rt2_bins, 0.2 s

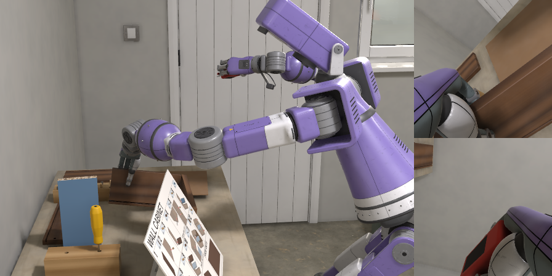R 540 -328 391, 65 -68 -34, 76 63 16, 36, tips 13 21 124, 18 70 125, 3 72 125, -14 65 122. L 700 172 111, 20 12 -97, -54 84 0, 11, tips 15 -32 124, 22 -57 125, 4 -59 125, -13 -59 122. Base. Camera -229 1669 791, 38 -88 -29, -92 -39 -1

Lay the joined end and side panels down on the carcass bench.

0 128 128 128 128 128 128 201 128 128 128 128 128 128 128 128 128 128 128 128 131 130 119 130 126 128 255 128 128 128 127 127 128 128 128 128 128 129 127 128 128 128
